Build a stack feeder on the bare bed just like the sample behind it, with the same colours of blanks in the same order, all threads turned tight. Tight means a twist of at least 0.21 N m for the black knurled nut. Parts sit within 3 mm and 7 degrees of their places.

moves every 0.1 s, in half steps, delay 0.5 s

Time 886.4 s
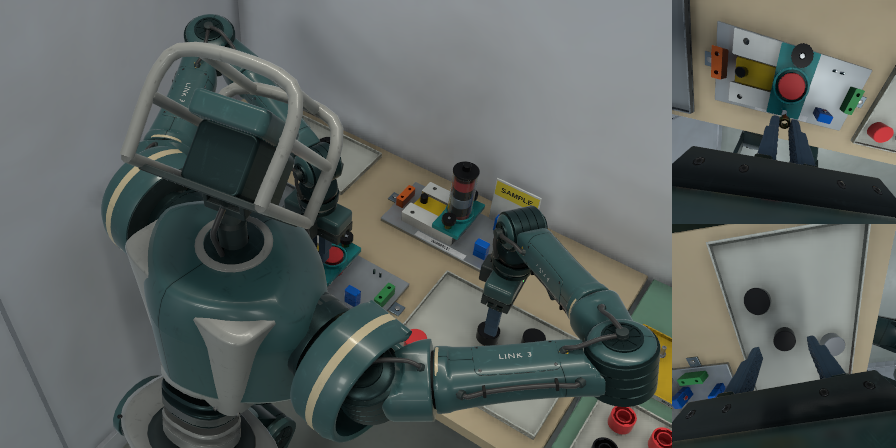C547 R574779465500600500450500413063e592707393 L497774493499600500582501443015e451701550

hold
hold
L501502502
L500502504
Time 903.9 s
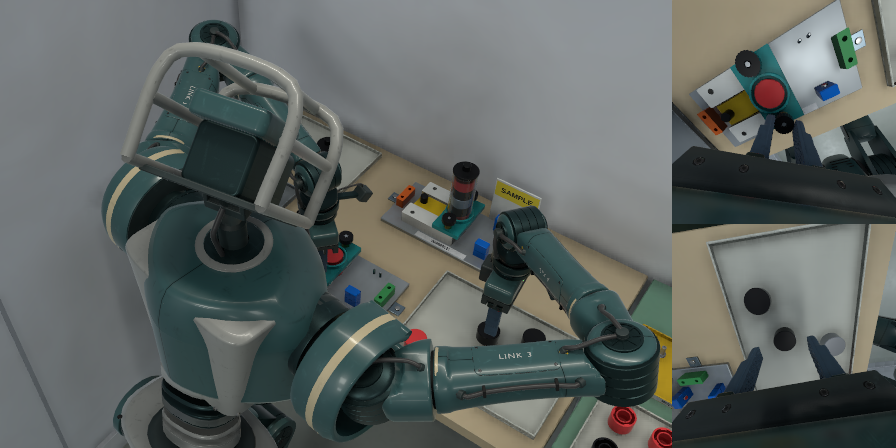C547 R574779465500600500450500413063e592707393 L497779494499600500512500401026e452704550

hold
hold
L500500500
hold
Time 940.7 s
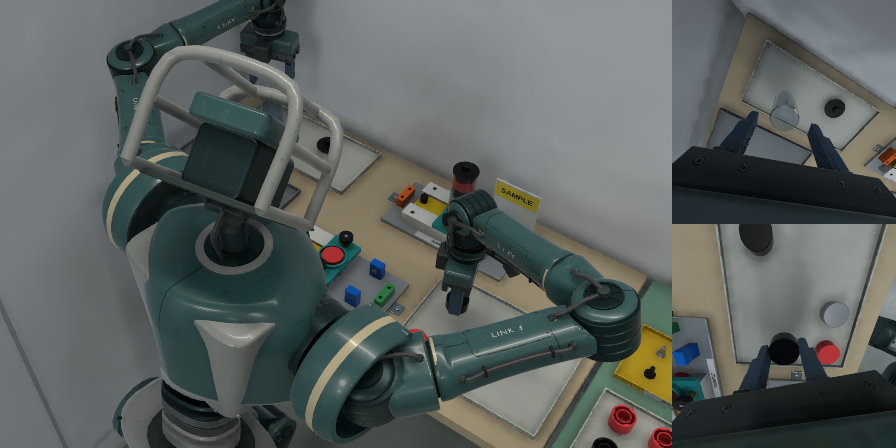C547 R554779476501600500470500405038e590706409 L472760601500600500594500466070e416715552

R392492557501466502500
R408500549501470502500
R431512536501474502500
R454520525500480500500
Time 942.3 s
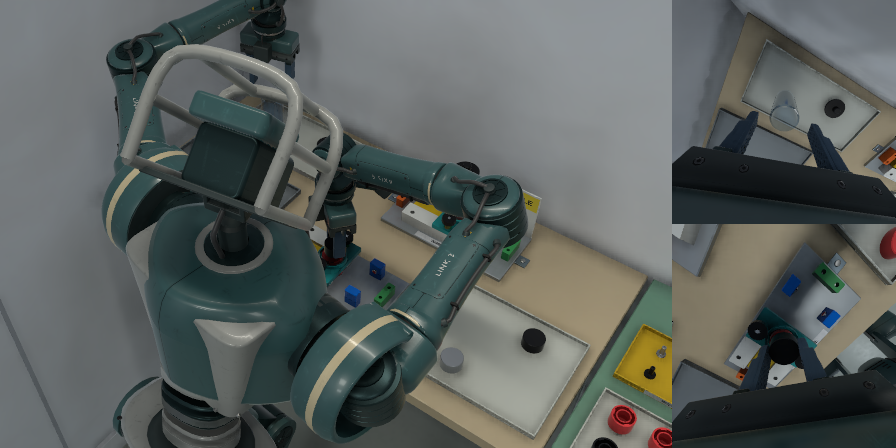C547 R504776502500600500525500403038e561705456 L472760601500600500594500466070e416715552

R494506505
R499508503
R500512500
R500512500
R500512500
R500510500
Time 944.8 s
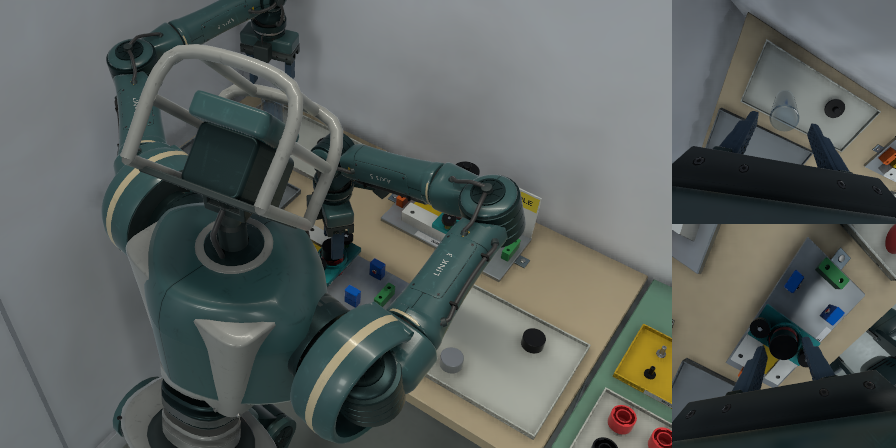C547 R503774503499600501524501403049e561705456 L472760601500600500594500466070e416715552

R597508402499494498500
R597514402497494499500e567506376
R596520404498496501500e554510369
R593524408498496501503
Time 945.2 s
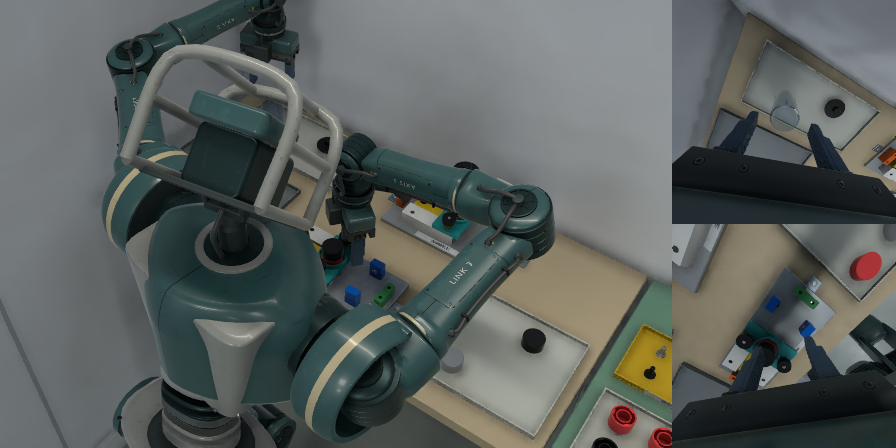C547 R513770493499600501526501403056e569702448 L472760601500600500594500466070e416715552

R586530411497494499500
R576534423
R560536440498496501500
R540534458
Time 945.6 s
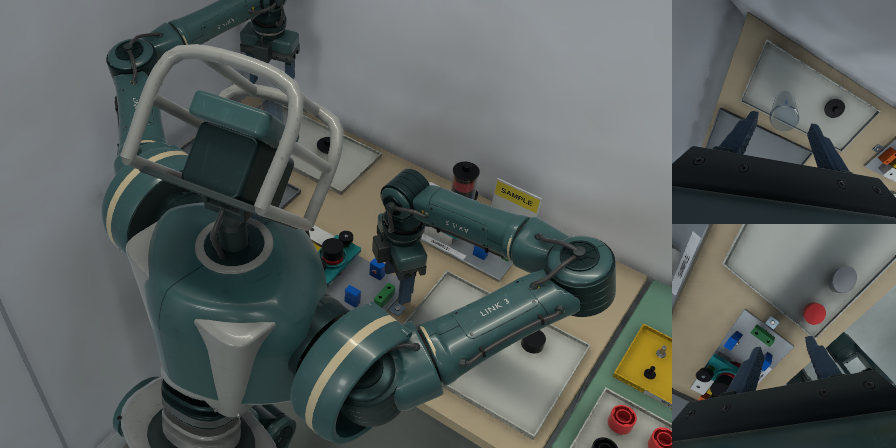C547 R533772473500600501530501405059e585703424 L472760601500600500594500466070e416715552

R523528478
R509520491499500498500
R502512499
hold
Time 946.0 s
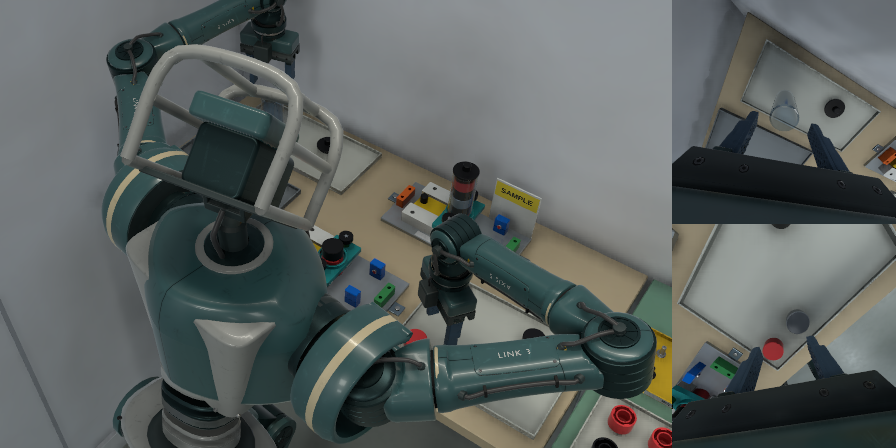C547 R551779455499600500533501406062e592710393 L472760601500600500594500466070e416715552

hold
hold
hold
R500510500500500500497
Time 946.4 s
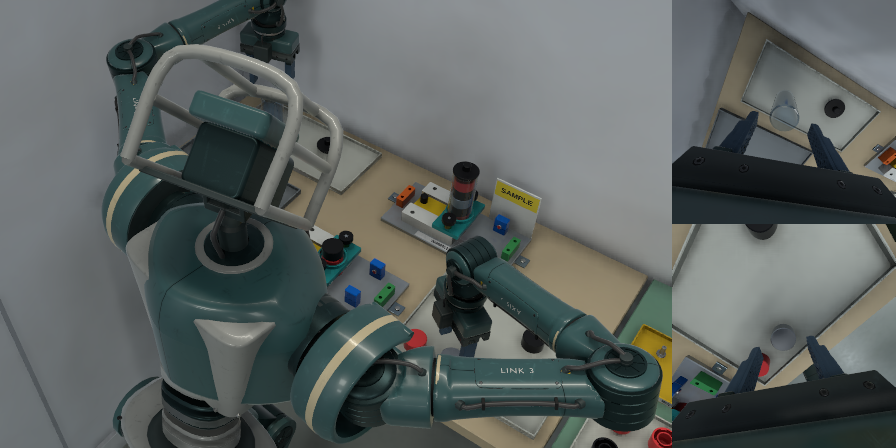C547 R554783452500600500534500406062e592713388 L472760601500600500594500466070e416715552

R500520500500500500494
R500534500e502508508
R500538500
R500532500
R500520500
R500508500
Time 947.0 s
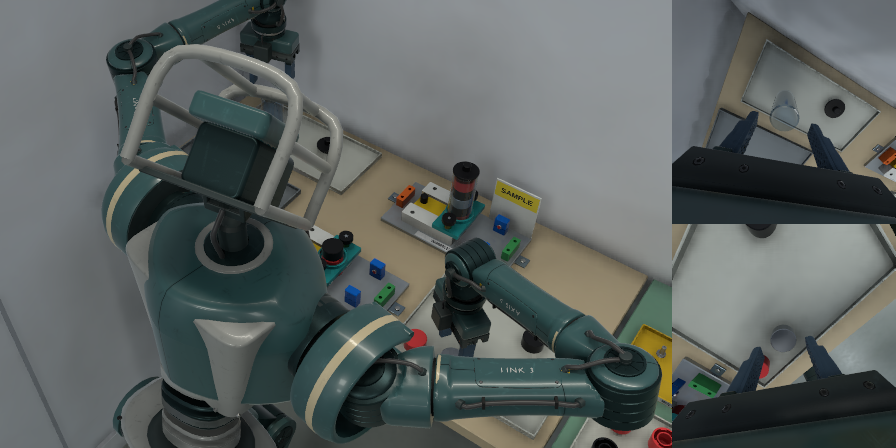C547 R554785452500600500534500406056e592714389 L472760601500600500594500466070e416715552

hold
hold
R500500500500498500475
hold
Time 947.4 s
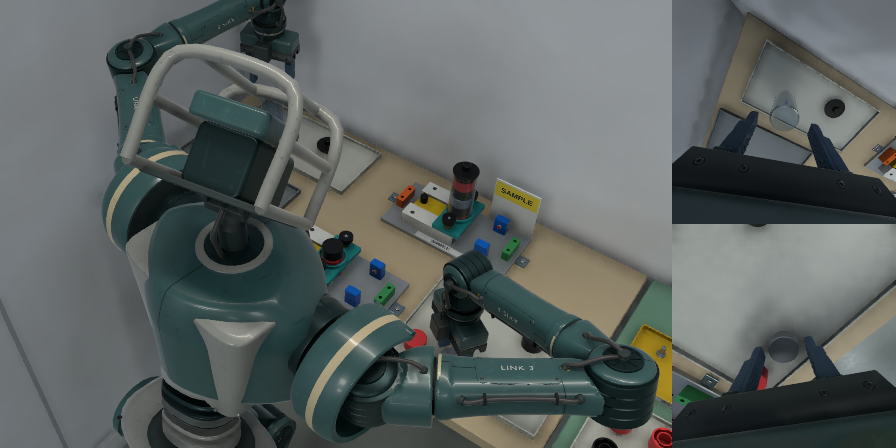C547 R554791452499600500534500406056e593715391 L472760601500600500594500466070e416715552

R500502500
hold
hold
hold
hold
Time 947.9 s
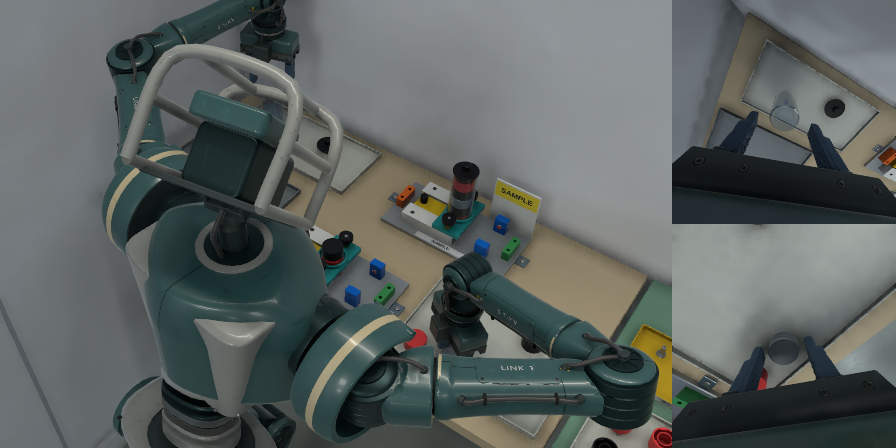C547 R554792452499600500534500406051e593716391 L472760601500600500594500466070e416715552

hold
R500488500
R497474504
R484456517502498499500
R466448535500494500500
R445444556499492498500
R429446573499490498500e484460613
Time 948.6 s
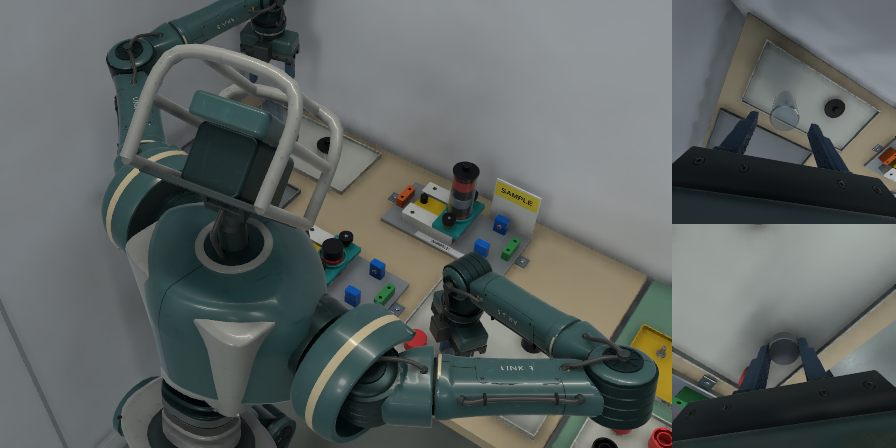C547 R554792452500600500534500406039e593716391 L472760601500600500594500466070e416715552

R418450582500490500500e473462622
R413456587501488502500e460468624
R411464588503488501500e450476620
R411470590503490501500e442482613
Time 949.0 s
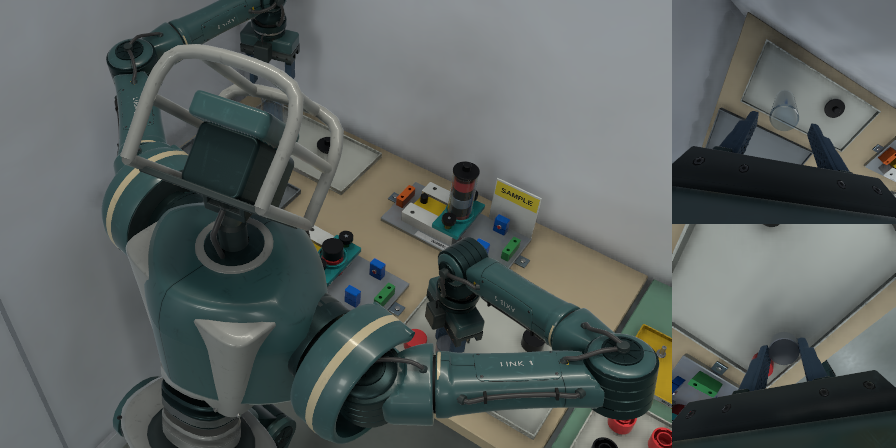C547 R549783457500600500537500407039e592711400 L472760601500600500594500466070e416715552

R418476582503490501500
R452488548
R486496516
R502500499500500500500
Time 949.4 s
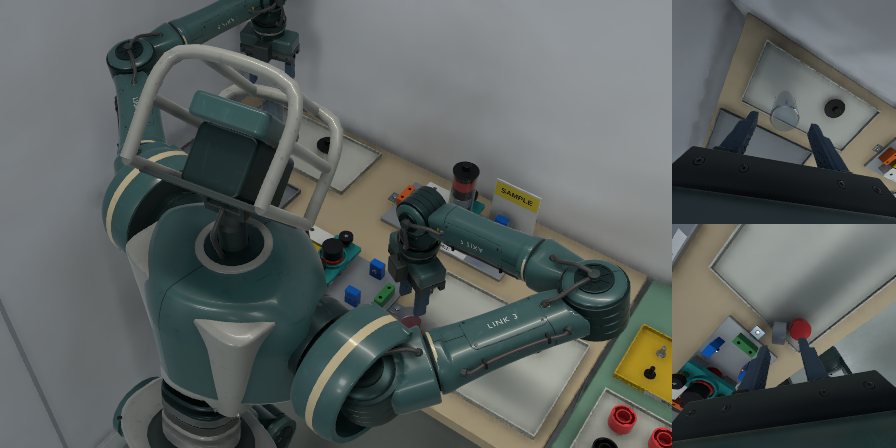C547 R532773474500600500544500410033e584704426 L472760601500600500594500466070e416715552

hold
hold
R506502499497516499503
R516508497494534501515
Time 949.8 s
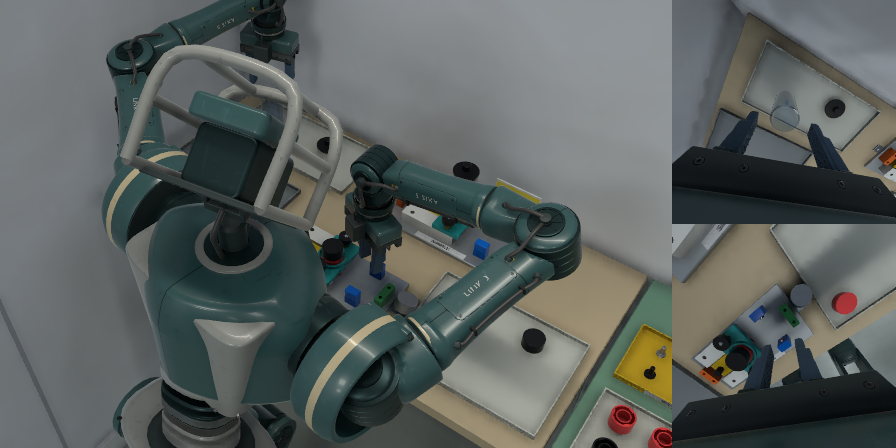C547 R519769487500600500549500413031e576702439 L472760601500600500594500466070e416715552

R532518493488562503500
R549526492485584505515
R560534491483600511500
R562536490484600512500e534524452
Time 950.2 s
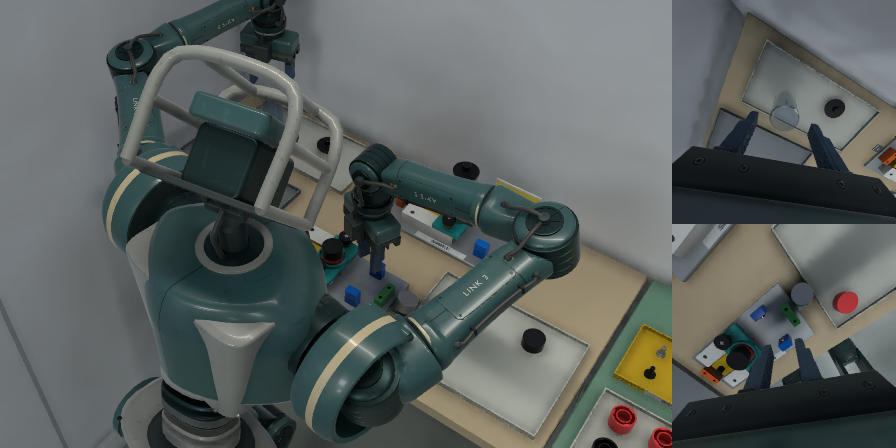C547 R519769487500600500549500413031e576702439 L472760601500600500594500466070e416715552

R554538492486592513500e532522451
R540534496492578511500
R521528498495552509500
R509520500498524505500
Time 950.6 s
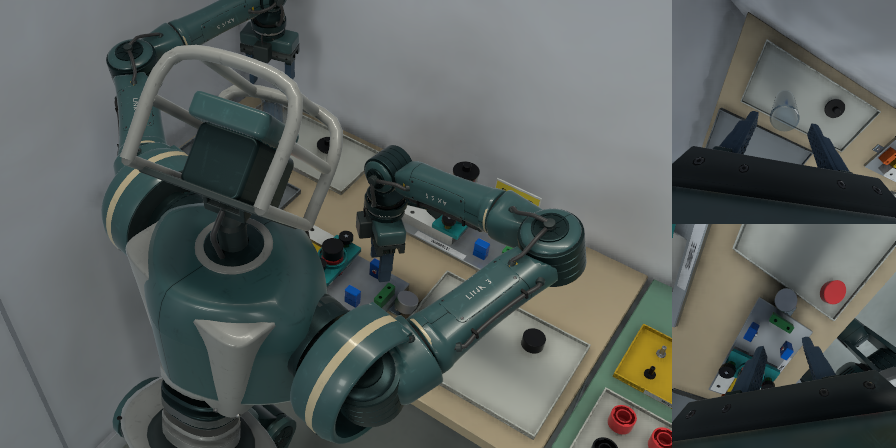C547 R525772486497600493510493401054e579704436 L472760601500600500594500466070e416715552

R503510501500508500500
hold
R500500500
hold
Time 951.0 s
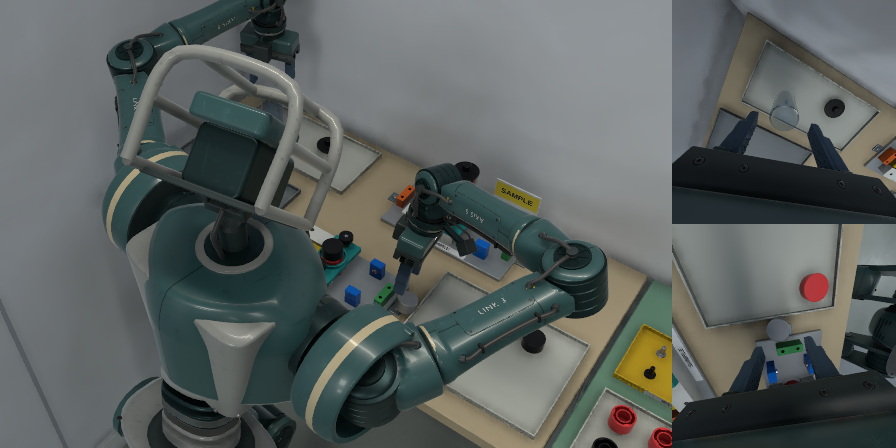C547 R537780484480597491444481419055e586710426 L472760601500600500594500466070e416715552

R500502500
hold
hold
hold
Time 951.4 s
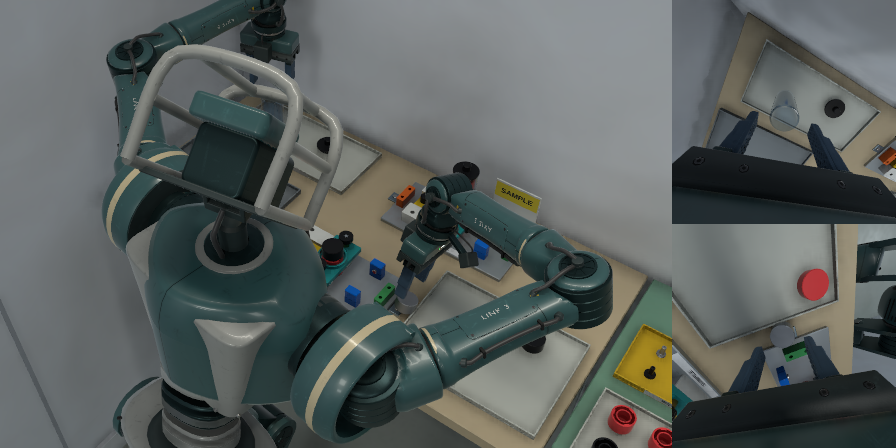C547 R537782485478597492439480423055e586711425 L472760601500600500594500466070e416715552

R499512498499500503495
R499524494497500504490
R498540492495500504500
R495546494
R494540496
R496524495498500501500
R496512497
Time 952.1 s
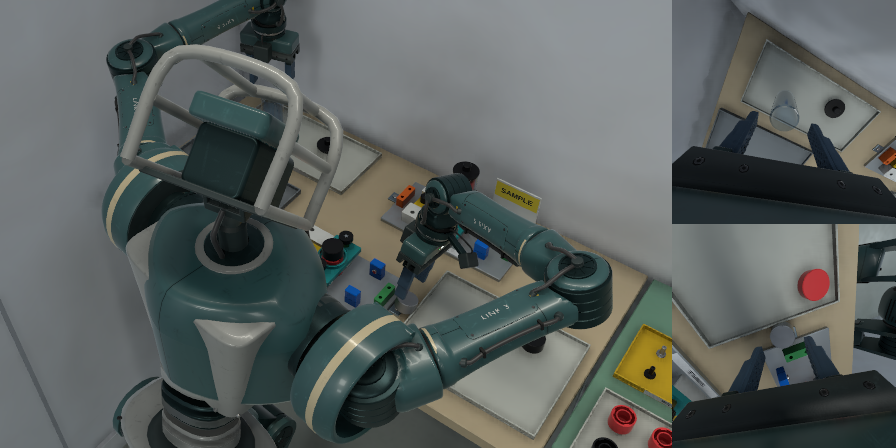C547 R537783485478597492440480423055e586712425 L472760601500600500594500466070e416715552

hold
R501500502
R501500502500500500486
hold
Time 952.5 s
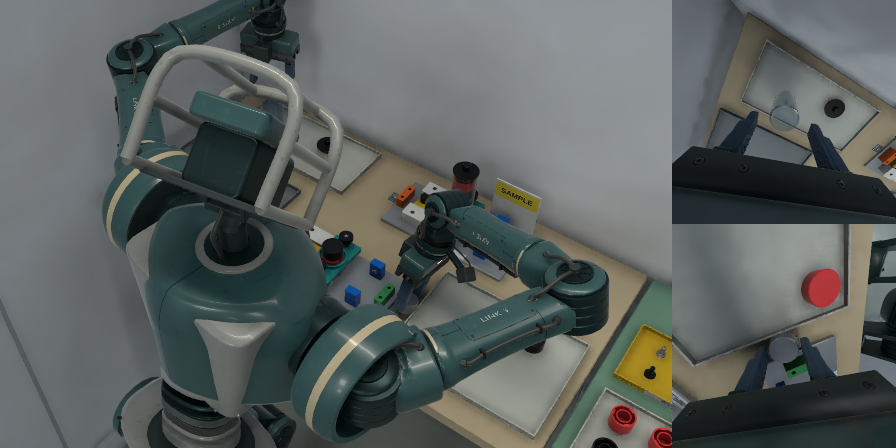C547 R536792483476596490440477423045e586717426 L472760601500600500594500466070e416715552

R500500500
hold
hold
hold
